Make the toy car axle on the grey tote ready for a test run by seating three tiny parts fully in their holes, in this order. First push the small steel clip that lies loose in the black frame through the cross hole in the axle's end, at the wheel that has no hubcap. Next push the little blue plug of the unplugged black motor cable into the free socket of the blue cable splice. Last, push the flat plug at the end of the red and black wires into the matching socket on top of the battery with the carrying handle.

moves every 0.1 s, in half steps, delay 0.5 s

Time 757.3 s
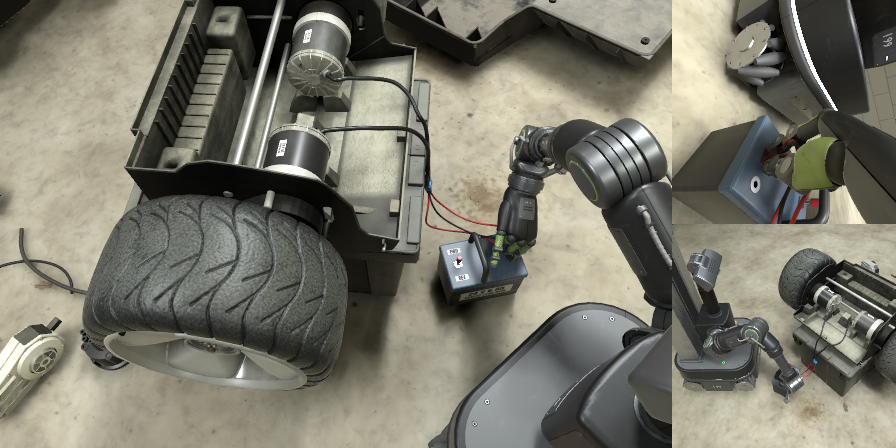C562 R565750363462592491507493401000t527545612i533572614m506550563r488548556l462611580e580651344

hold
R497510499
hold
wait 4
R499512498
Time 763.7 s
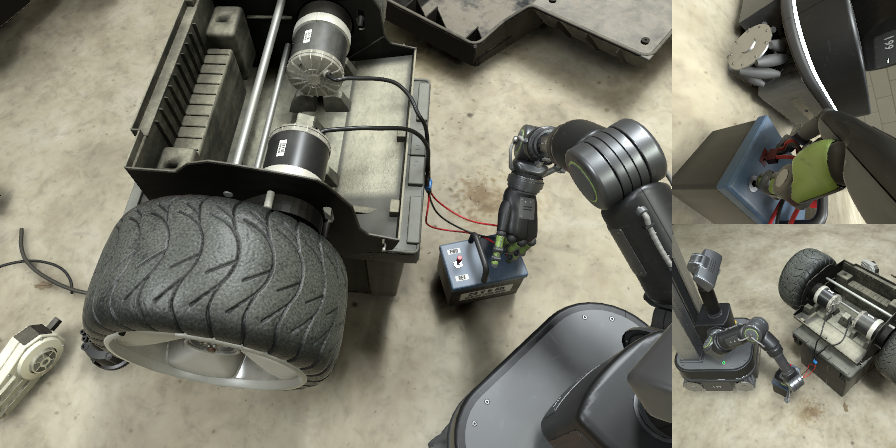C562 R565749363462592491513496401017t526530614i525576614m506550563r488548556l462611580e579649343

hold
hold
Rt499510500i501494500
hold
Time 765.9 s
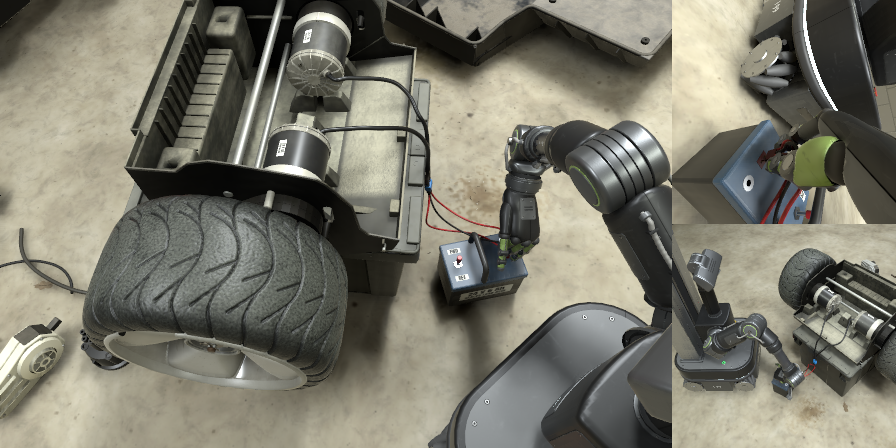C562 R566748363463593492521500402000t526549611i527575614m506550563r488548556l462611580e578647341

hold
hold
R497502504
R496502506
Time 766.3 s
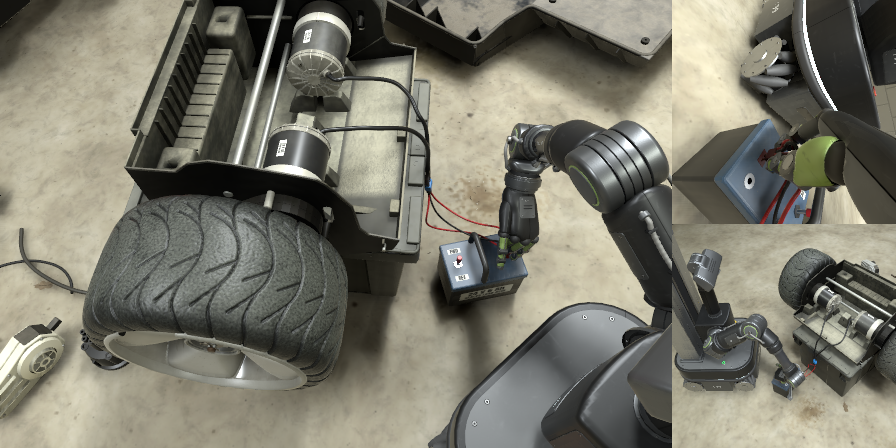C562 R566748364463593492521500402000t526550611i527576614m506550563r488548556l462611580e578648341

R497502504
R499502503
hold
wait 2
R500504500
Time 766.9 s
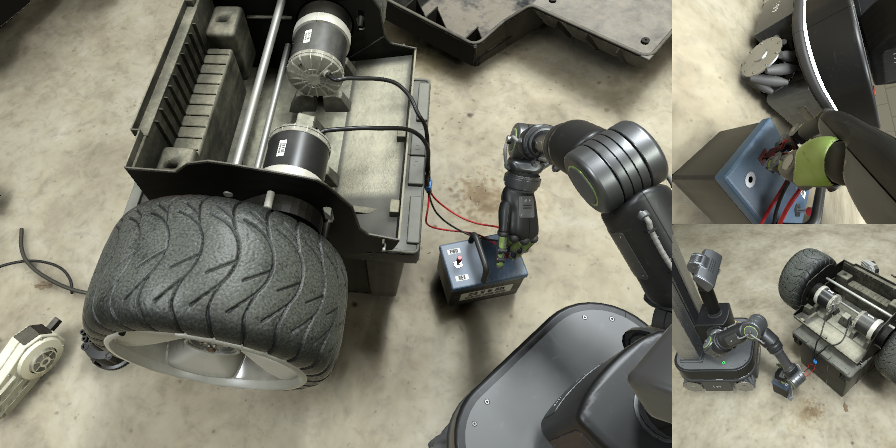C562 R566748364463593492521499402000t526550611i527577614m506550563r488548556l462611580e578649342

R500506500
hold
R498504501
R498504501
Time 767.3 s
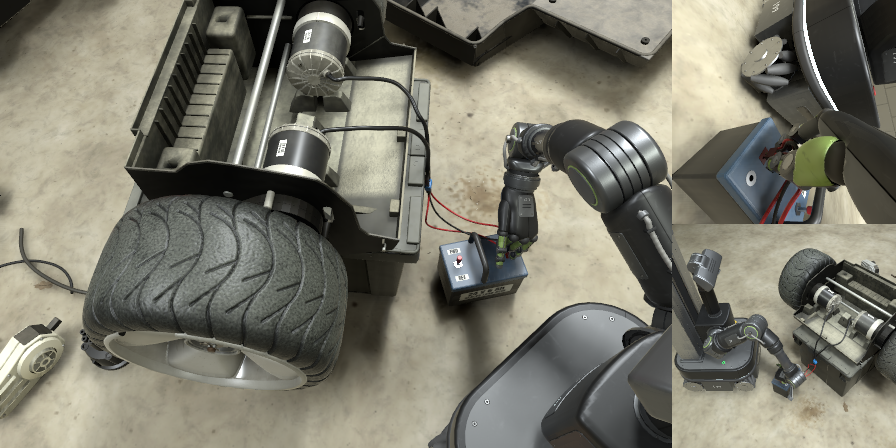C562 R566748364463593492521499402000t526550611i527577614m506550563r488548556l462611580e578649342

hold
hold
R500506500
R500508500
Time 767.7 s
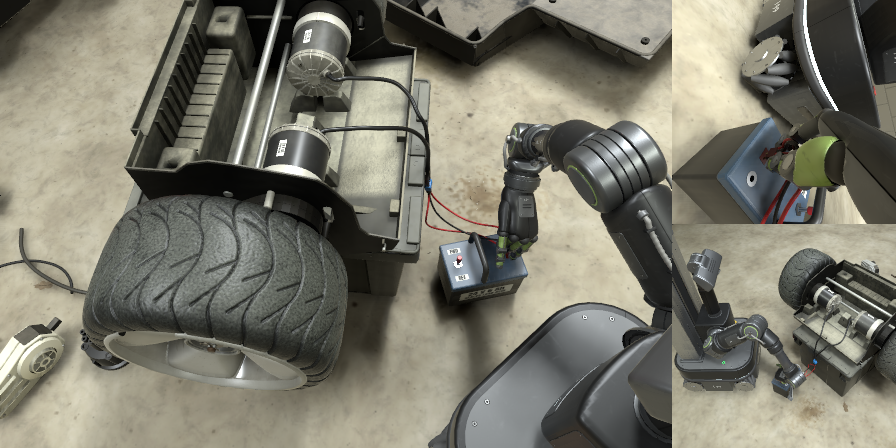C562 R566748364463593492521499402000t526550611i527577614m506550563r488548556l462611580e578649342

hold
hold
hold
hold
hold
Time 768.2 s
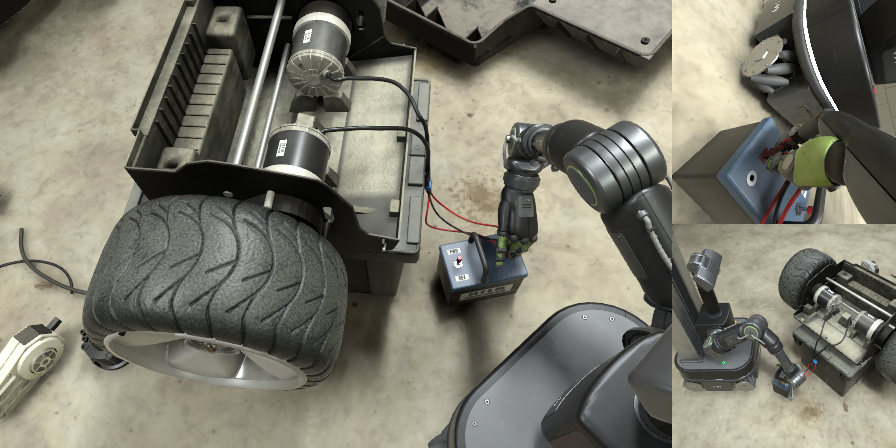C562 R566748364463593491521499402000t526550611i527577614m506550563r488548556l462611580e578649342

R498508501
R498510501
hold
hold
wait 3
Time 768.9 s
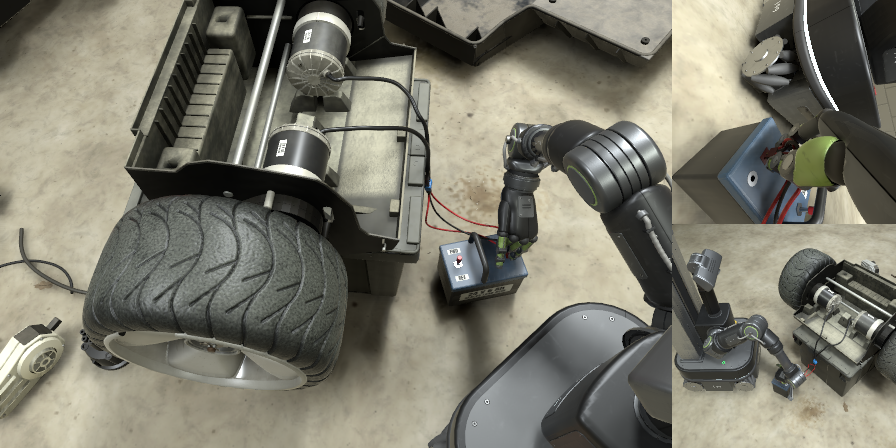C562 R566748364463593491521499402000t526551611i527577614m506550563r488548556l462611580e578649342

Rt500490503
Rt500486504
Rt500485504
Rt501493501
Rt500503499
Rt500508498
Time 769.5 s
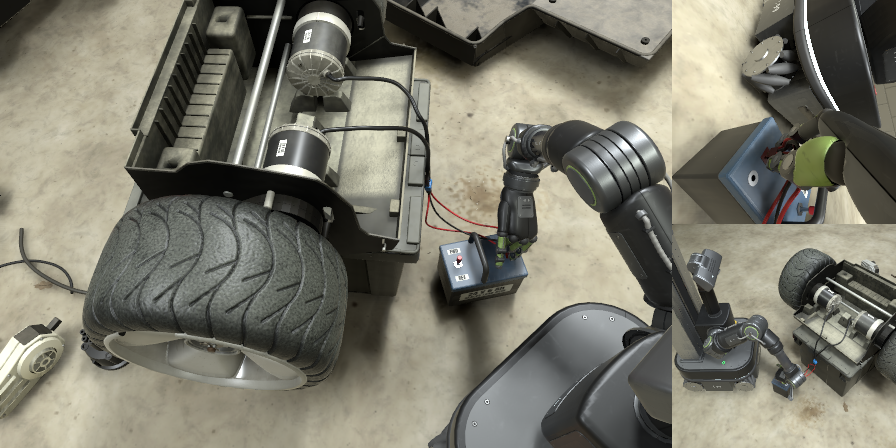C562 R566749364463593491521499402000t526551611i527577614m506550563r488548556l462611580e578649342

Rt500508498
hold
R500500500500500500500t500507498
Rt500512496
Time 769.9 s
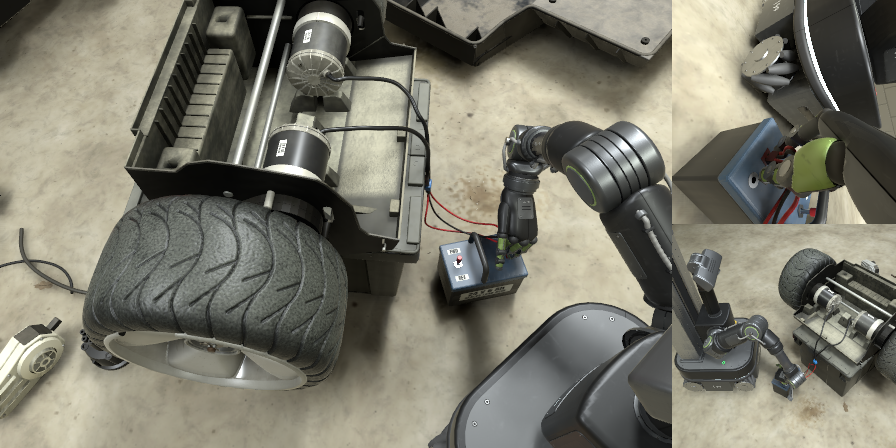C562 R566749364464593491521499402008t526537615i526571614m506550563r488548556l462611580e578649342

hold
Rt499513496
Rt499512496
hold
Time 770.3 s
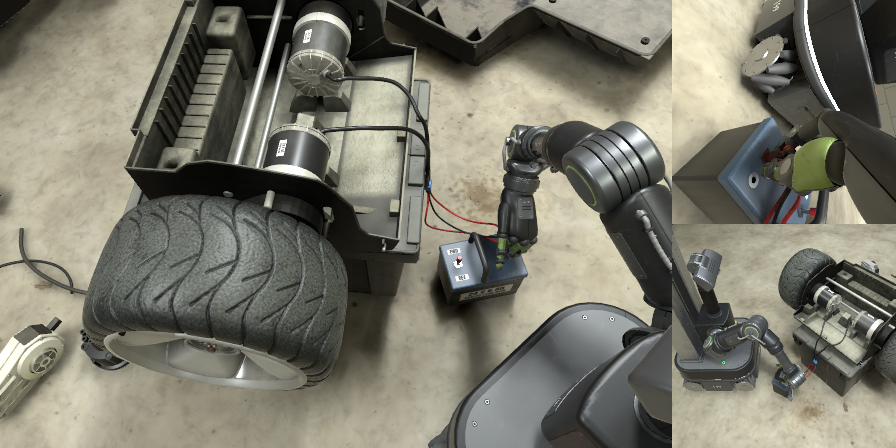C562 R566749364464593491521498402002t526542613i526571614m506550563r488548556l462611580e578649342

Rt501511496
R500500500t503511496
R499500498t504511496
R499500498
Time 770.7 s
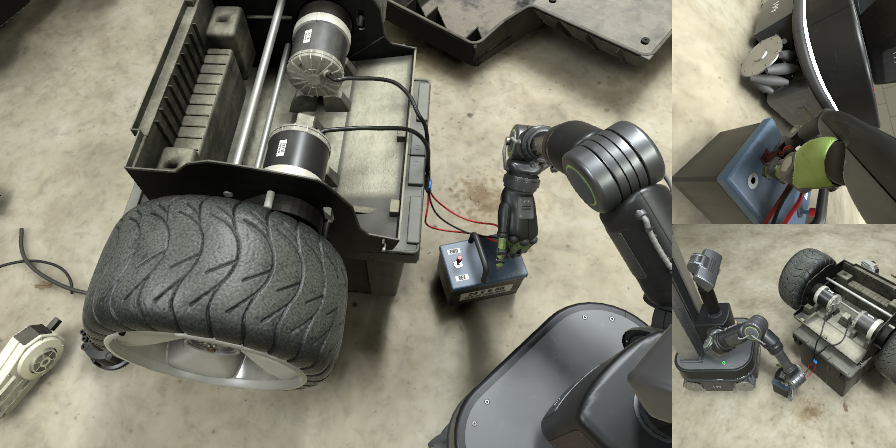C562 R566749364464593491521498402001t525543614i526571614m506550563r488548556l462611580e578649342

Rt501511496
Rt499511496
hold
hold
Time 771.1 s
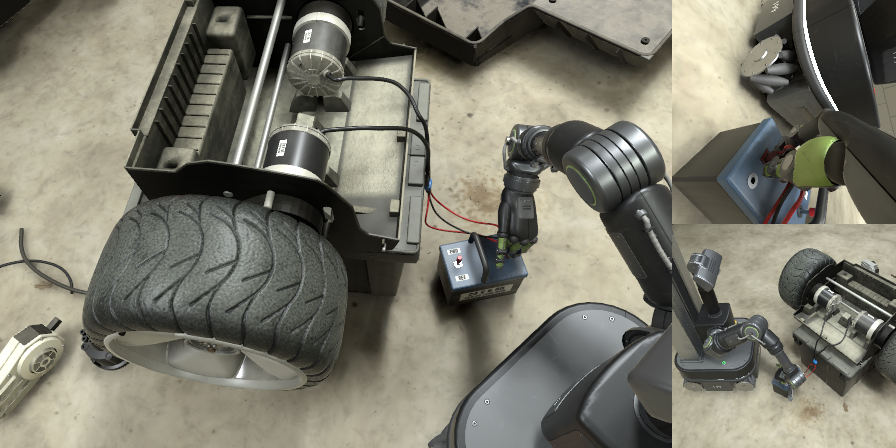C562 R566749364464593491521498402001t526543614i527571614m506550563r488548556l462611580e578649342

hold
hold
R503500496
R504500496
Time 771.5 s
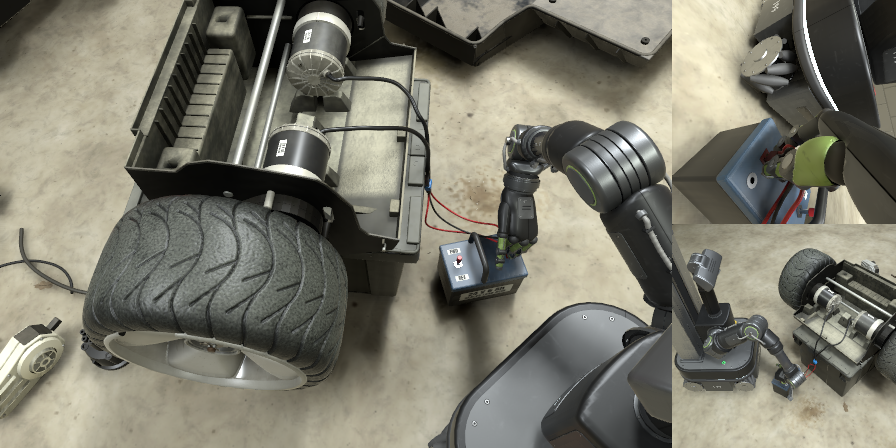C562 R566749364463593491521498402001t526544614i527571614m506550563r488548556l462611580e578649342

R504500496
hold
hold
hold
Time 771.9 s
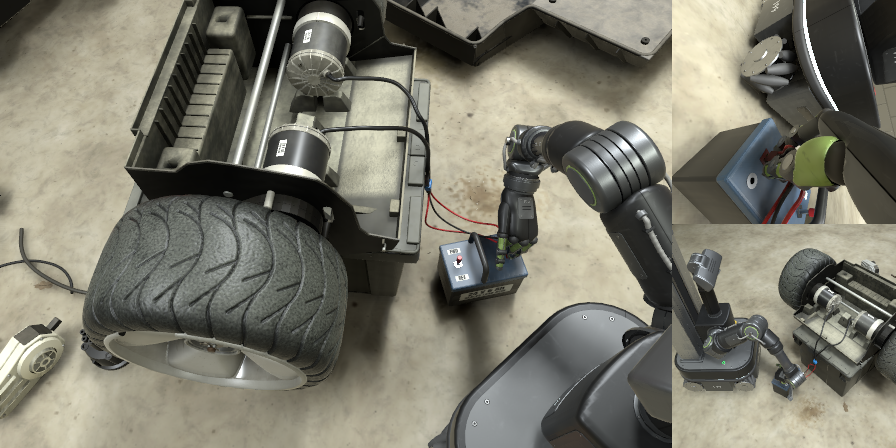C562 R566749364464593491521498402001t525544614i527571614m506550563r488548556l462611580e578649342

hold
Rt500485501i500508500
Rt502488499i500513500
Rt504490498i500514500
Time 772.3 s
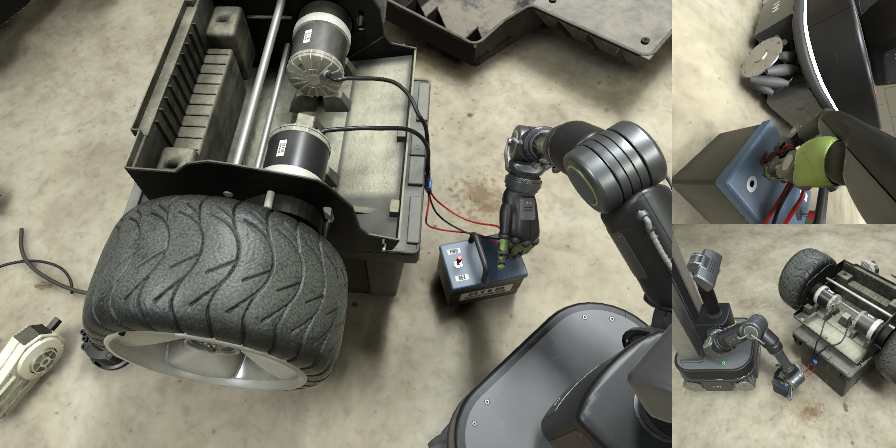C562 R566749363463593491521499402001t525543614i527571614m506550563r488548556l462611580e578649342

Rt501489500i500505500
Rt499496501i499495500
Rt498500501i499492500
Rt499504500i499494500
Rt499504500i499497500
Ri499498500
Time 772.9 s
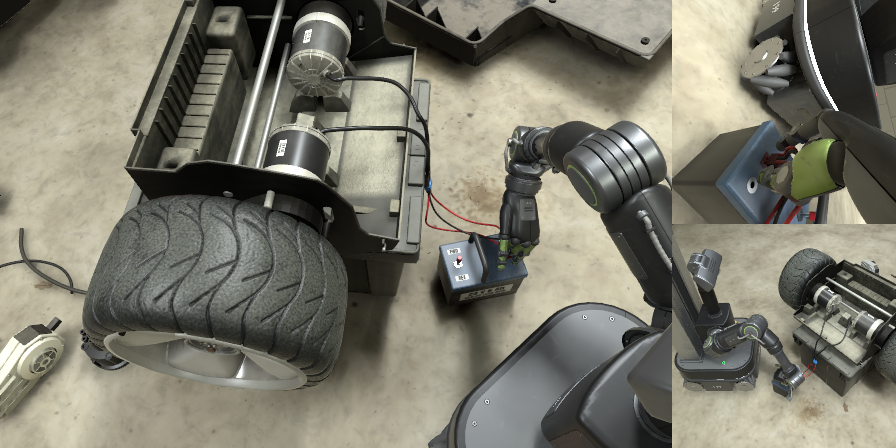C562 R566749363463593491521499402018t528533613i527583614m506550563r488548556l462611580e578649342

hold
hold
hold
R496488500504500487500
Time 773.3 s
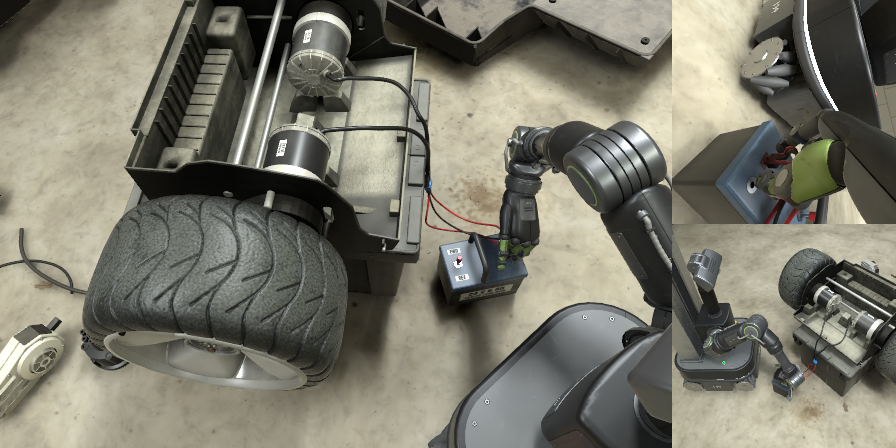C562 R566749363463593491521499402016t526531614i526576614m506550563r488548556l462611580e578649342

R492480502508500476500
R492480502508500480500
R496492502504500491500
hold
hold
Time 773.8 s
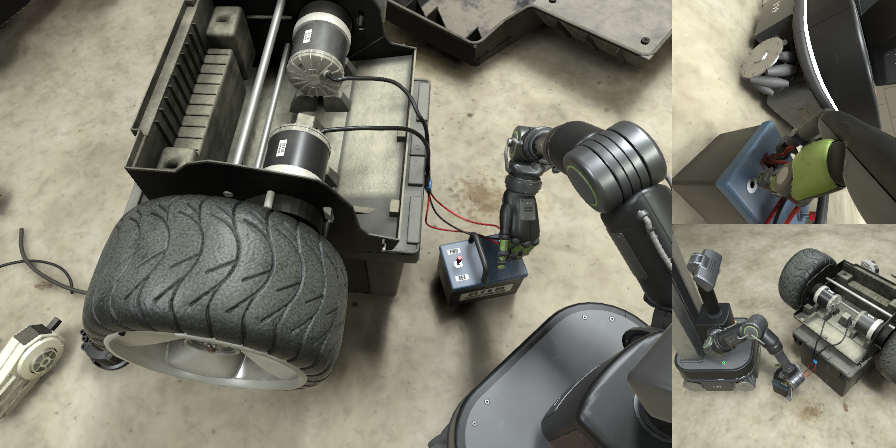C562 R566749363464593491521499402013t525533614i525574614m506550563r488548556l462611580e577648341

hold
R500498500t500505500i500493500
Rt501517497i501492499
Ri500490499
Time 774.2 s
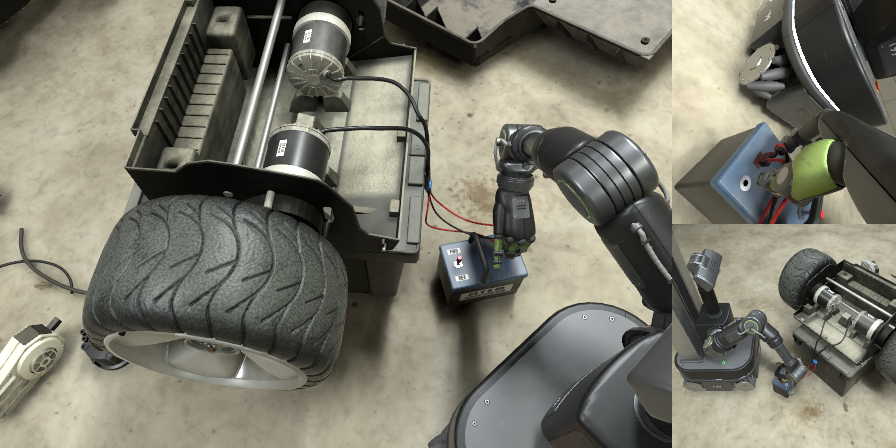C562 R565746363475597495521500402013t525533614i525574614m506550563r488548556l462611580e574648337

hold
Ri499492498
Ri499489498
hold
hold
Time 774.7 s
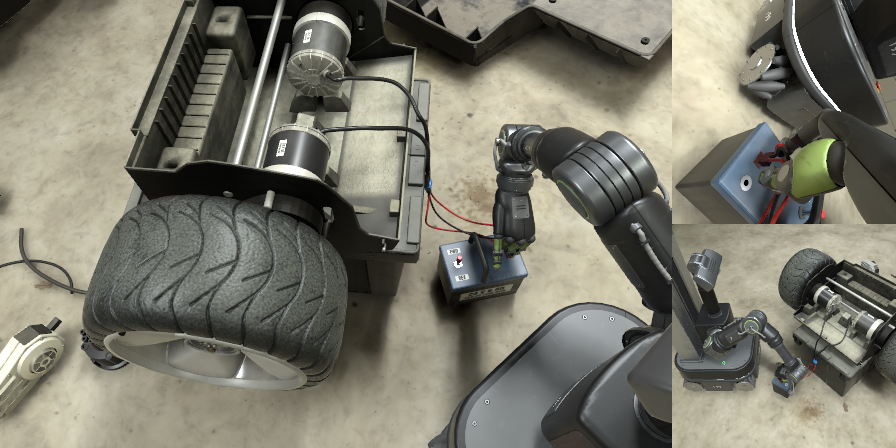C562 R565746363475597495521500402002t526541613i525568614m506550563r488548556l462611580e574648337

hold
R502498495
R503498492
R503500492
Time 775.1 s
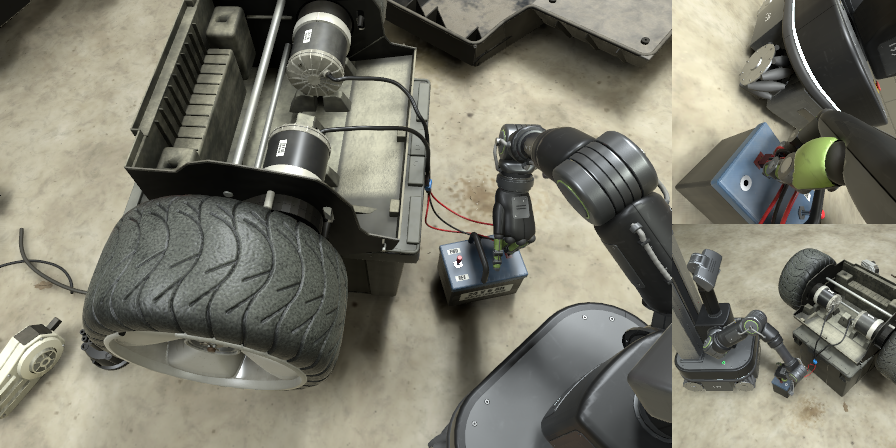C562 R565746363475597495521500402000t526544613i525564613m506550563r488548556l462611580e574648337

Ri499492498
Ri499491498
hold
Ri499491497
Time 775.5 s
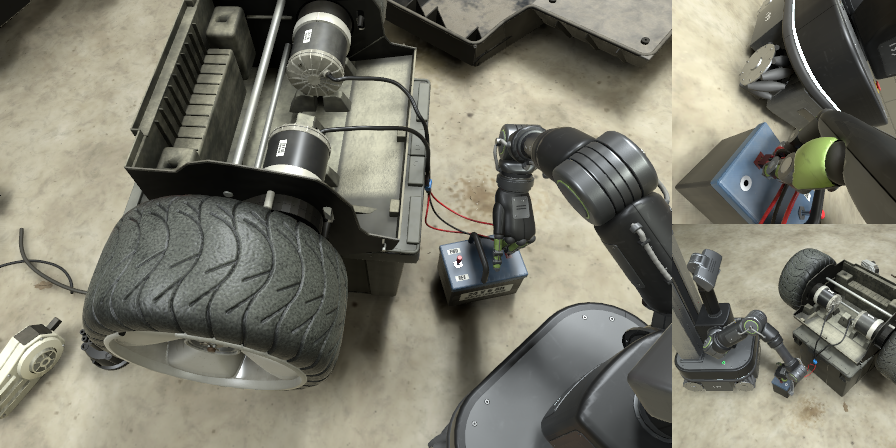C562 R566746363475597495521500402000t526543613i525563613m506550563r488548556l462611580e574647337

hold
hold
hold
hold
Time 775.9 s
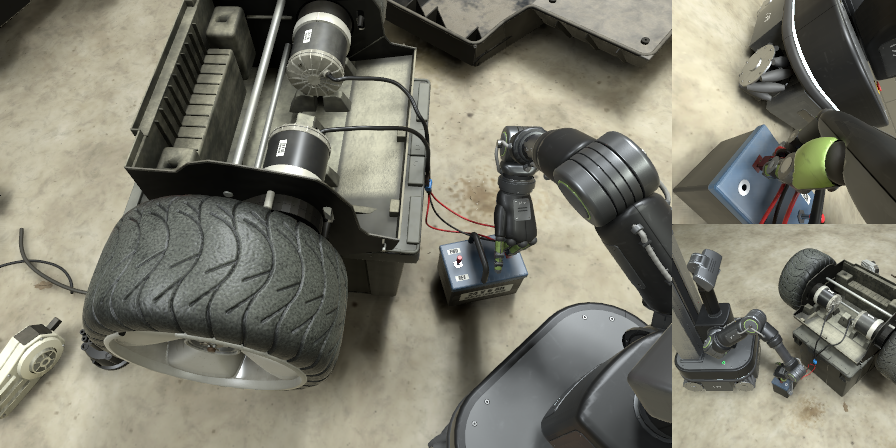C562 R566746362475597495521500402000t526544613i525563613m506550563r488548556l462611580e574647337

R502498495
R503498492
hold
R500500496t501509497i500493498
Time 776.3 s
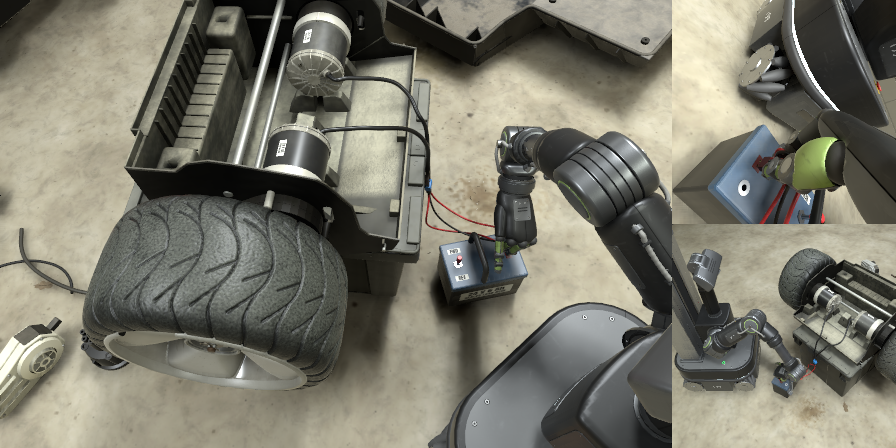C562 R566746362475597495521500402000t525543613i524561612m506550563r488548556l462611580e574647337

Rt501516494
Rt501518493
hold
Rt500517493
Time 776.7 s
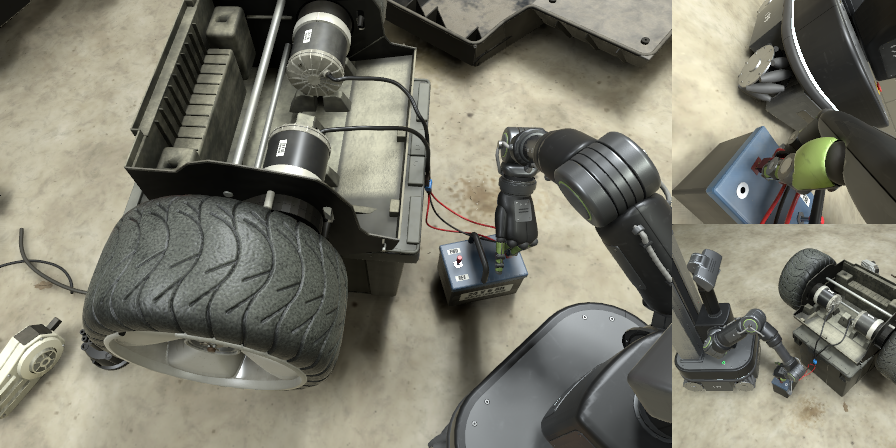C562 R566746361475597495521501402000t526542614i524560612m506550563r488548556l462611580e574647336

hold
hold
R500502500
R500506500
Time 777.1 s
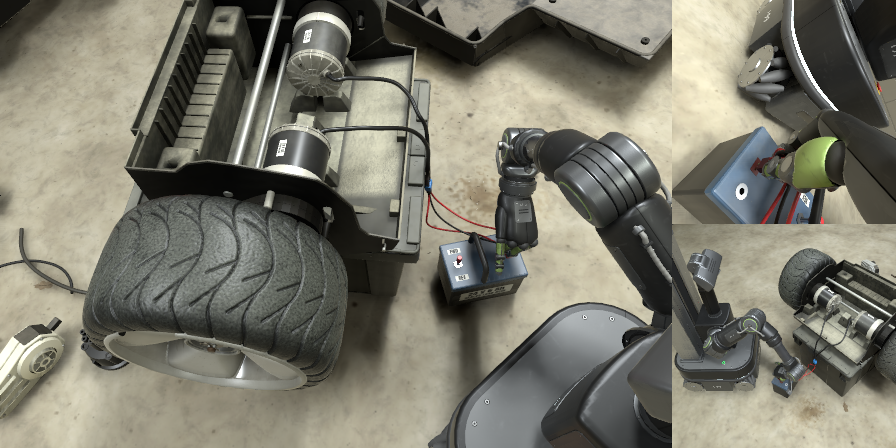C562 R566746361475597495521501402000t526543613i525561612m506550563r488548556l462611580e574646336

hold
hold
hold
hold
hold
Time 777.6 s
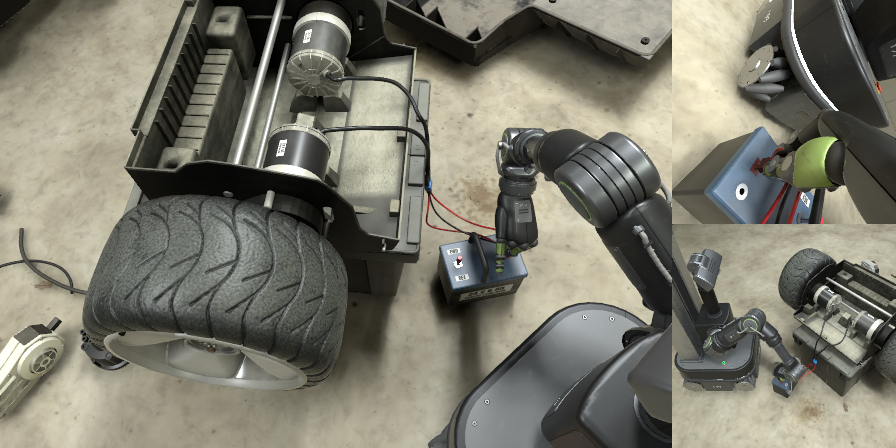C562 R566746361475597495521501402000t525544613i525561612m506550563r488548556l462611580e574646336

R499506498t502516494
R499510498
hold
hold
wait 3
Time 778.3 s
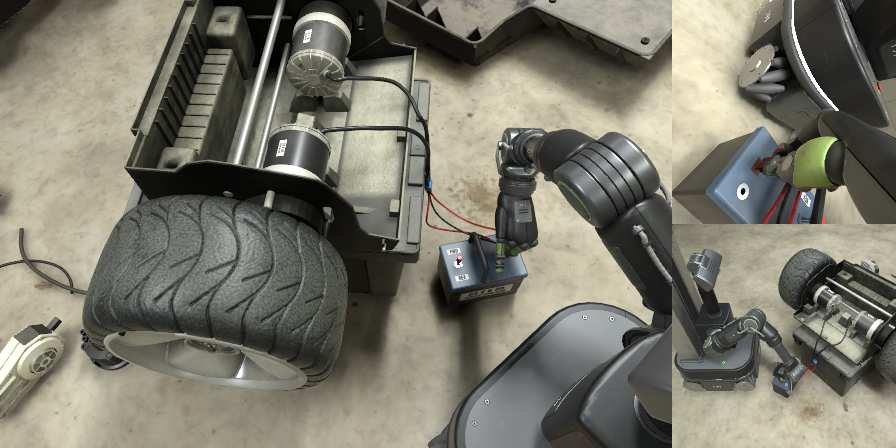C562 R566746361475597495521501402000t525545613i525561612m506550563r488548556l462611580e574647336

R499512498
R499514498
hold
hold
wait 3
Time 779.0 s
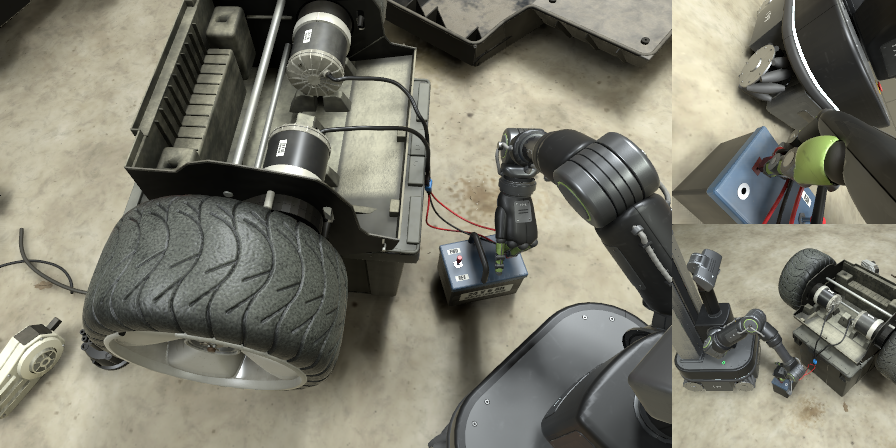C562 R566747361475597495521501402000t526546613i525562613m506550563r488548556l462611580e574647336

R499514498
R499516498
hold
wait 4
R499500498
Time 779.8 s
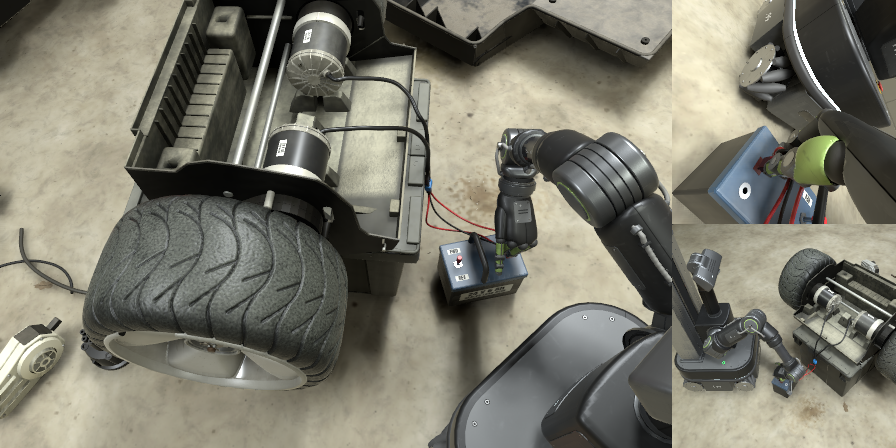C562 R566747362475597495521501402000t526546613i525562613m506550563r488548556l462611580e574648337

R499492498
R501492497
hold
hold
Rt500502499i500504501
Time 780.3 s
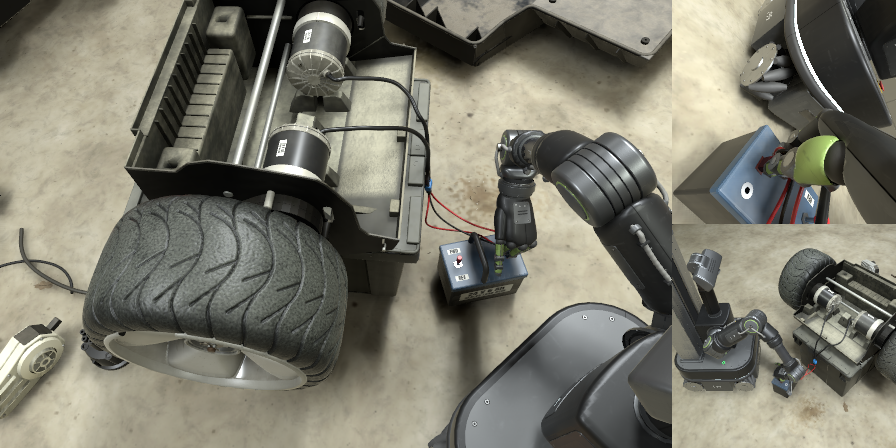C562 R566748362475597495521501402000t526546613i525562613m506550563r488548556l462611580e574648337

Rt501492499i499512501
Rt501491499i499512501
Rt500485500i499512501
R500498500t499480500i500512500
Rt499483501i500512500
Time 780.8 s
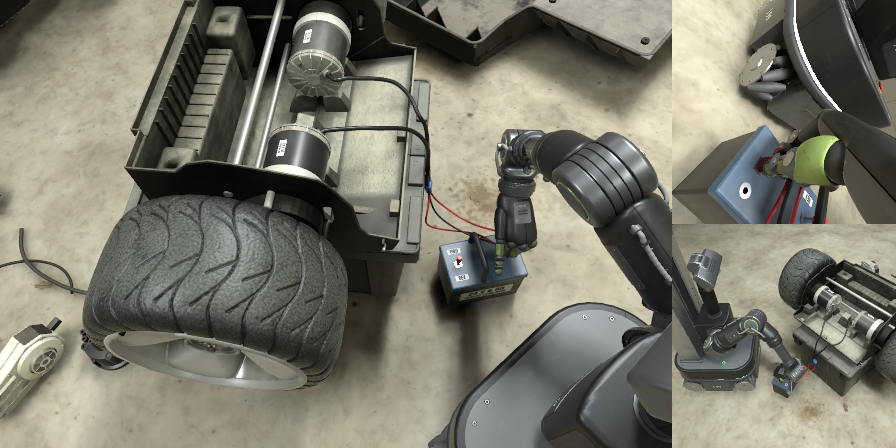C562 R566747361474597495521501402000t526544613i525563613m506550563r488548556l462611580e574647336

Ri501511499
hold
hold
hold
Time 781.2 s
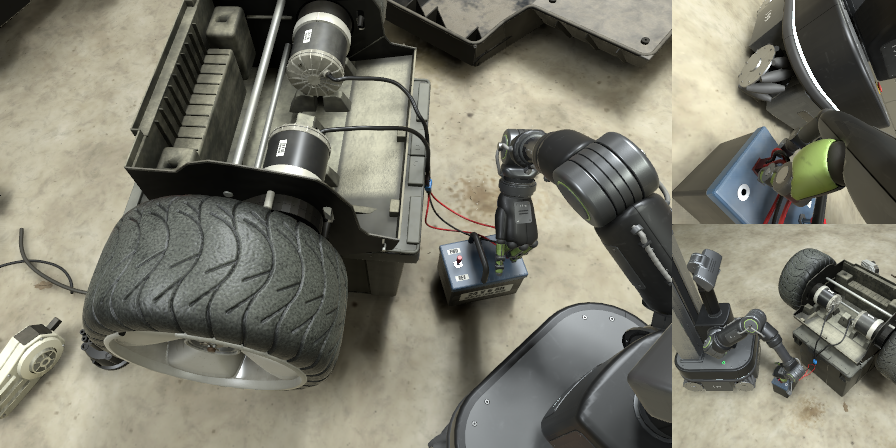C562 R566747361475597495521500402017t526529613i524575614m506550563r488548556l462611580e574647336

hold
hold
Ri500503500
R500494500
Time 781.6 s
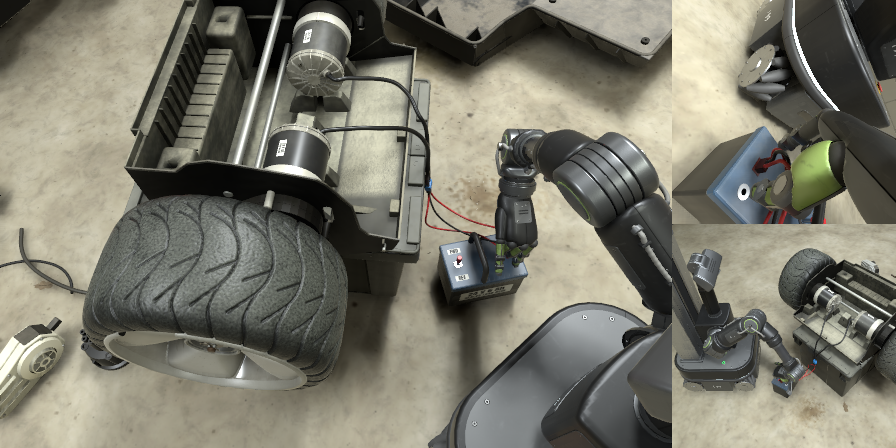C562 R566747361475597495521500402031t526518614i525582614m506550563r488548556l462611580e574647336

R503484501
R508470503
R511460504499500503500
R512456505
R512454505
R512454505501500502500
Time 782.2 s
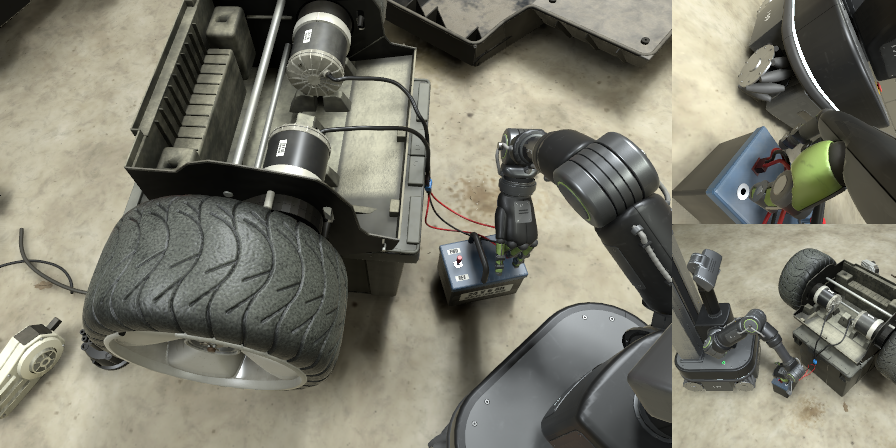C562 R566746361475597495521500402033t526518614i525585613m506550563r488548556l462611580e574646336

R513454504499500503500
R515454504499500503500
R516454505499500503500
R516454505499500503500e522480491
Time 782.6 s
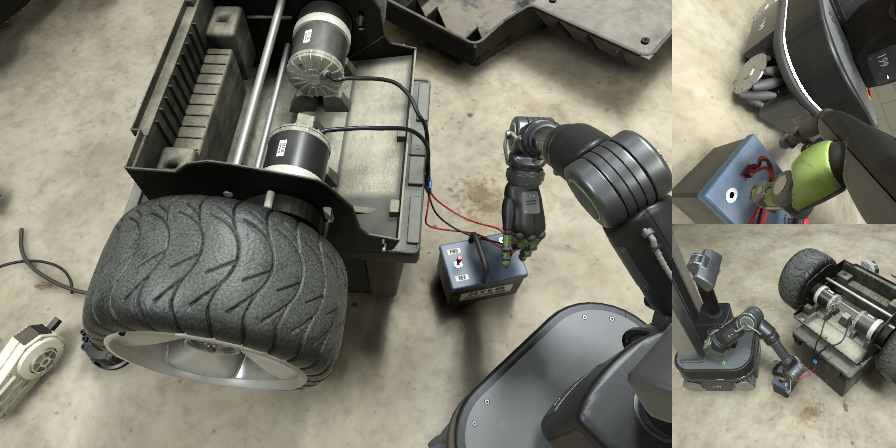C562 R569738362473596494521500402033t526518614i525585613m506550563r488548556l462611580e576642333

R515456504499500503500
R515456504499500503500
R518454504500500504500
R518454504
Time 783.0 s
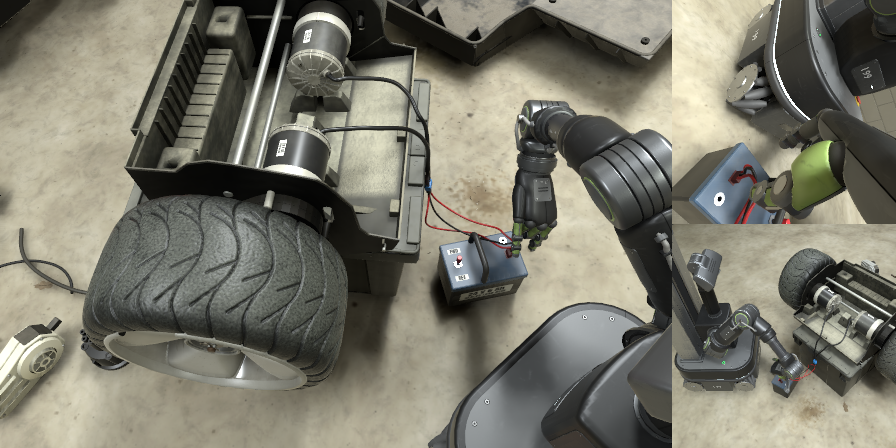C562 R572728363471596494521501402033t526518614i525585613m506550563r488548556l462611580e579638330

R515456504499500503500
R513460504499500503500
R513466503499500503500
R509476500499500503500
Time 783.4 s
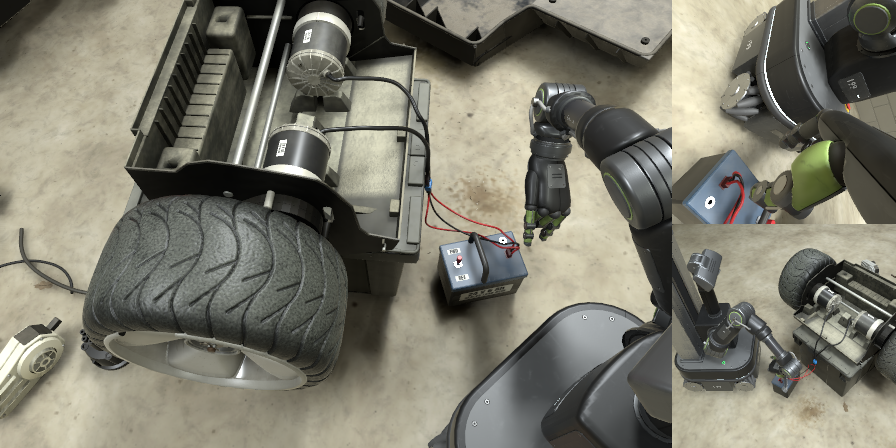C562 R574721364469595494521500402033t526518614i525585613m506550563r488548556l462611580e582635329

hold
R500496500
hold
hold
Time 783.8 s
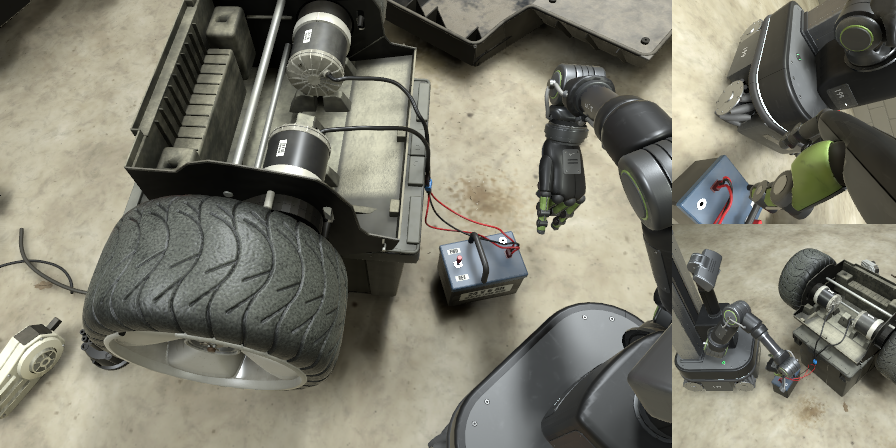C562 R578712365467594494521501402033t526518614i525585613m506550563r488548556l462611580e586632326

hold
R500494500t491491499i493505498m500500505r500499505l506468514
R500490500t491485499i493510497l511440501
R500486500t492481499i495514496m500500505r500500505l511439474
R499486498i497511497m500500504r500499504
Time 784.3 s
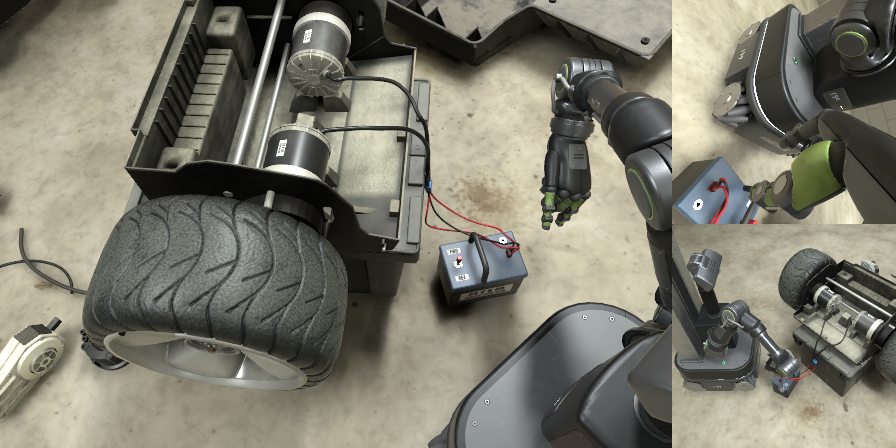C562 R578710365466594493521500402033t526518614i525585613m506550563r488548556l462611580e586631326

R499486498l502490479
R500486500l501499495
R500486500l500500496
R500486500
hold
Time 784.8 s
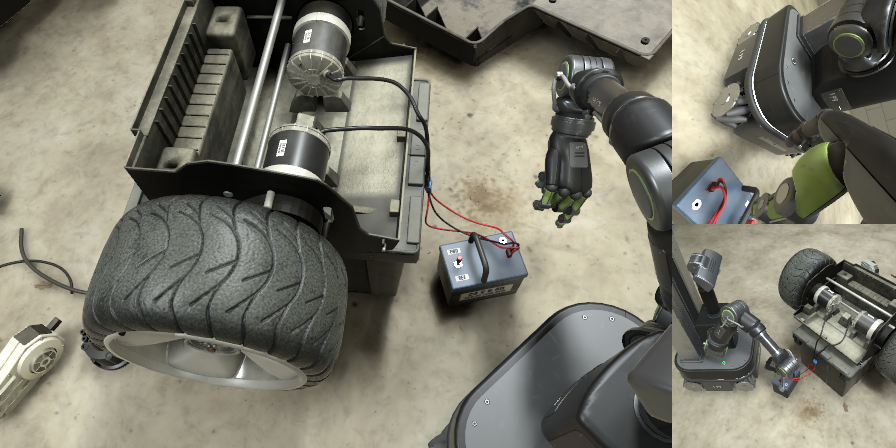C562 R578709365466594493521500402050t518506613i519594611m506550568r488547561l472553582e587631325

hold
hold
hold
hold
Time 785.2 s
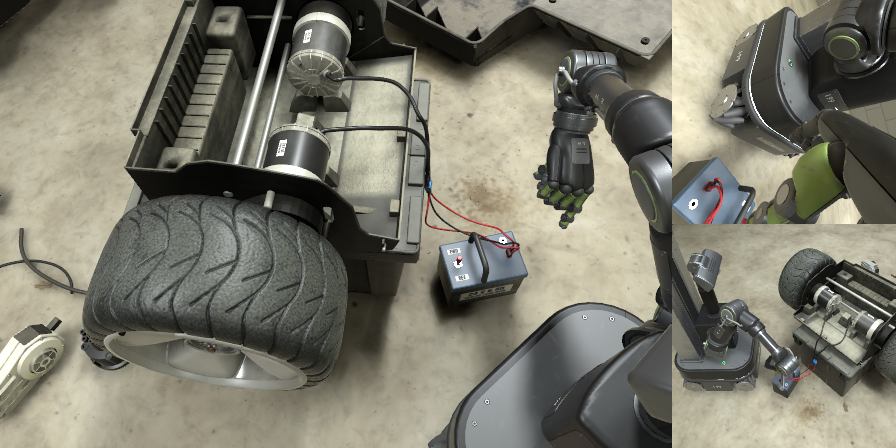C562 R578706365466594493521500402061t516498613i517600609m506550570r488546564l474544559e587630324

hold
hold
hold
hold
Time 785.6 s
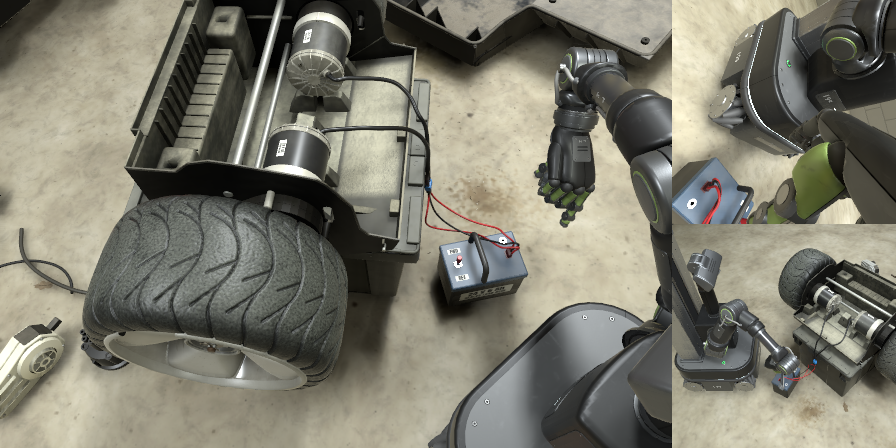C562 R578705365466594493521500402061t516498613i517600609m506550570r488546564l474544558e587630324

hold
hold
hold
hold
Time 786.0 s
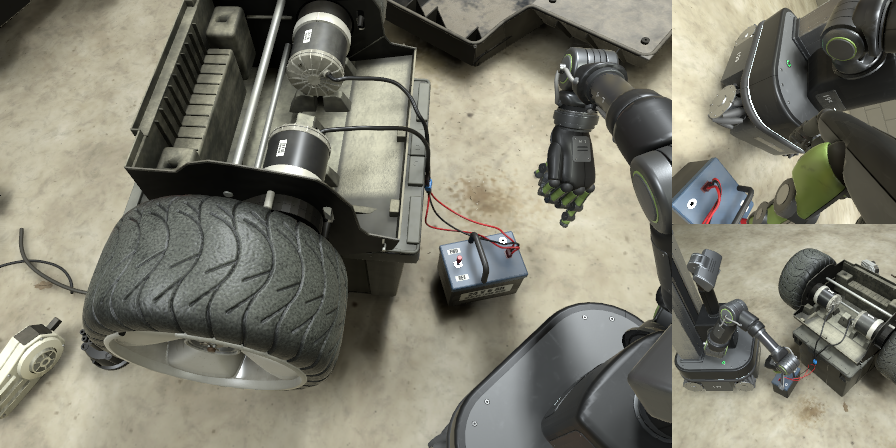C562 R578705365466594493521500402061t516498613i517600609m506550570r488546564l474544558e587630324

hold
hold
hold
hold
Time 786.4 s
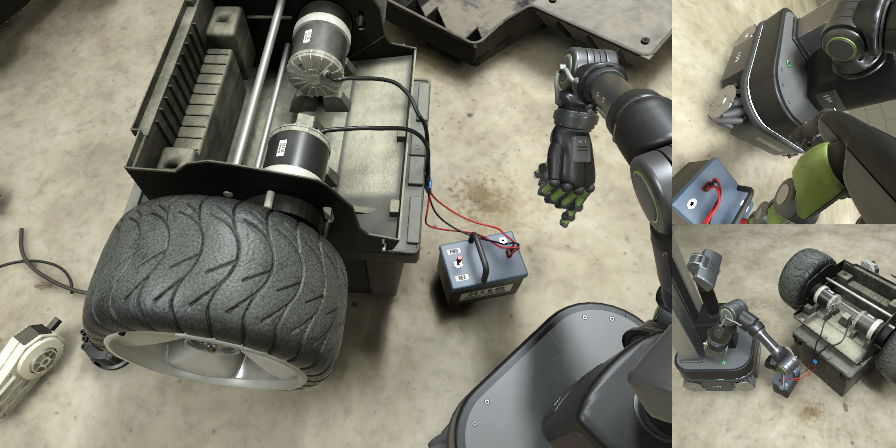C562 R578705365466594493521500402061t516498613i517600609m506550570r488546564l474544558e587630324

done
